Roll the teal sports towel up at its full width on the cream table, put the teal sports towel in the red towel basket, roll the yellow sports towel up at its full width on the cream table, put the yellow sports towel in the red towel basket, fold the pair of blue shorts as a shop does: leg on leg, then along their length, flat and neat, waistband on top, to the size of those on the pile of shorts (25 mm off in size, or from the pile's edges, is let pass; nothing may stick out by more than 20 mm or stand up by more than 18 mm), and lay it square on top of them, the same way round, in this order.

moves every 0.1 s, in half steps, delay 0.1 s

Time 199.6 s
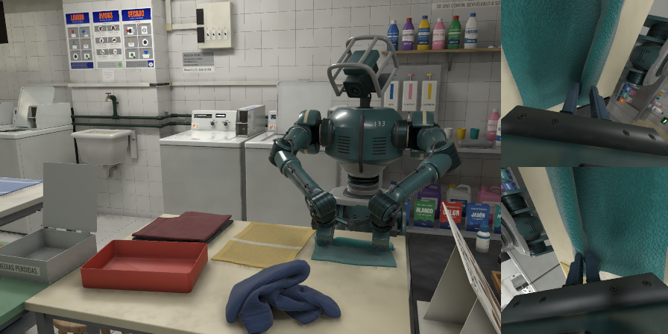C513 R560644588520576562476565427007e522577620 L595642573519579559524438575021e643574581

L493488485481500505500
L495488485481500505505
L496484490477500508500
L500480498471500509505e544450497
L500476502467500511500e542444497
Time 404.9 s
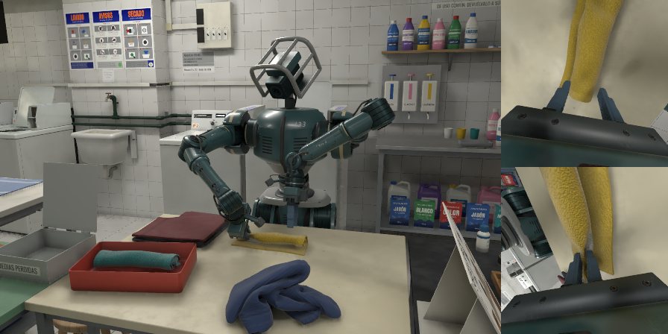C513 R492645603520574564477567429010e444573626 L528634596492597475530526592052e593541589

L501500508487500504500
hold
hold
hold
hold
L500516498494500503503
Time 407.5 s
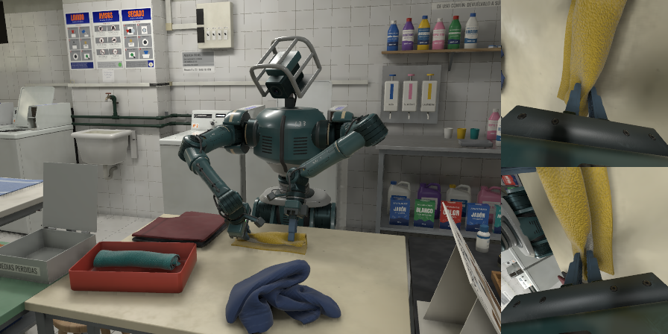C513 R492645603520574564477567429010e444573626 L527646594487590459527543586015e587553585

L500504500500500500493
hold
hold
R501498504500500500510
R503494504500500500520
R502494500492500503500
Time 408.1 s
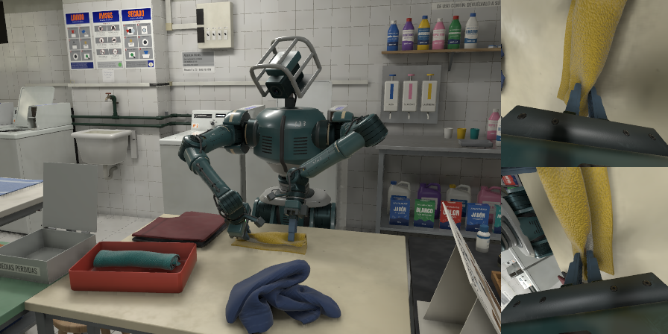C513 R493644603520574564477567429020e443572627 L527646594487590459527543586015e587553585

R499496496487500504510
R496496490481500505500
R496496487479500508505
R495496485477500508500
R495494485477500508500e489464508
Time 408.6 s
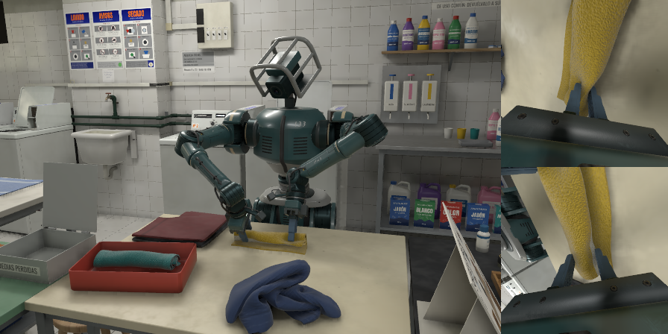C513 R492643602517583554475556421040e440568628 L527646594487590459527543586015e587553585

R496488488477500508500
R499482492475500508504
R499480496475500508500
R500478498477500508500
R499478496477500508500
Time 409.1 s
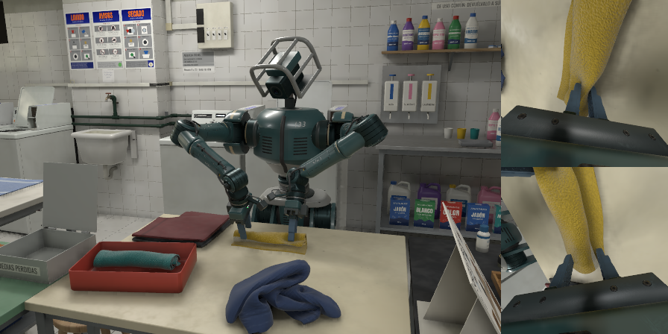C513 R491640599511593534472536411044e437559631 L527646594487590459527543586015e587553585

R500478498475500508503
R501484504475500508500
R504490512475500508500
R507494515475500508500e496460515
R507494517475500508503
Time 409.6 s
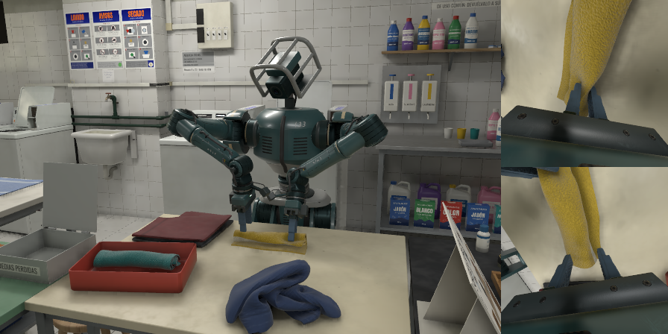C513 R492635600504599512470513405047e434550635 L527646594487590459527543586015e587553585

R505494517475500508500
R505494515475500510500
R504496513475502508500
R506500513477502508503
R504504513479500508500
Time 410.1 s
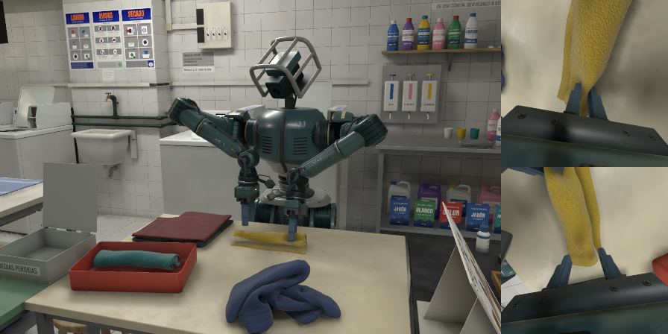C513 R493634605496599487470486406053e436539637 L527646594487590459527543586015e587553585

R504504512477500508500
R504502513477500508500
R504502513479500510500e527482491
R501502508487500506500
hold
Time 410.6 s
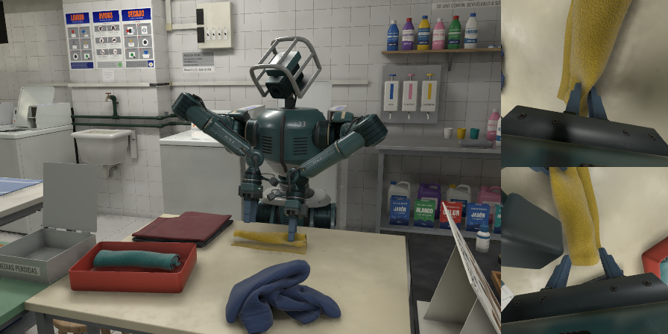C513 R494634608490595469471468410053e440536636 L527646594487590459527543586015e587553585

hold
R496506490500500500506
R495512481500500500511
R492516477
R492518479502500500500
